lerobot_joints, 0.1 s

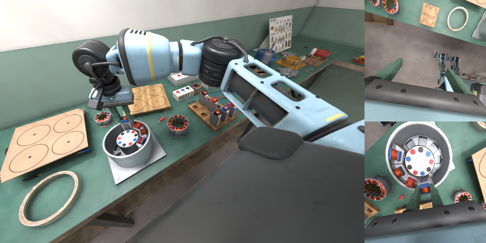R joints 127 16 -92 77 -84 91 -97, 573 -55 135, 0 1 -100, 37 93 1, 24. L joints 53 127 14 104 138 -114 21, 279 432 434, 0 0 -100, 0 -100 0, 110. Torso joints 364. Base. Head -36 48. Camera 193 -46 463, 54 -39 -74, -59 -81 0
{"right_j1.pos": 126.8, "right_j2.pos": 15.6, "right_j3.pos": -91.6, "right_j4.pos": 76.8, "right_j5.pos": -83.6, "right_j6.pos": 91.0, "right_j7.pos": -96.9, "right_grip.pos": 22, "left_j1.pos": 53.1, "left_j2.pos": 127.3, "left_j3.pos": 13.9, "left_j4.pos": 103.9, "left_j5.pos": 137.5, "left_j6.pos": -113.7, "left_j7.pos": 21.3, "left_grip.pos": 100, "t1.pos": 363.8, "forward.pos": 0.0, "left.pos": 0.0, "turn_left.pos": 0.0, "pan.pos": -36.0, "tilt.pos": 48.0}

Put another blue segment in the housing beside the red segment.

{"right_j1.pos": 125.4, "right_j2.pos": 15.7, "right_j3.pos": -92.1, "right_j4.pos": 77.3, "right_j5.pos": -84.7, "right_j6.pos": 89.8, "right_j7.pos": -96.7, "right_grip.pos": 0, "left_j1.pos": 53.3, "left_j2.pos": 127.3, "left_j3.pos": 13.9, "left_j4.pos": 103.9, "left_j5.pos": 137.5, "left_j6.pos": -113.8, "left_j7.pos": 21.3, "left_grip.pos": 100, "t1.pos": 363.9, "forward.pos": -0.1, "left.pos": -0.1, "turn_left.pos": 0.0, "pan.pos": -36.0, "tilt.pos": 48.0}
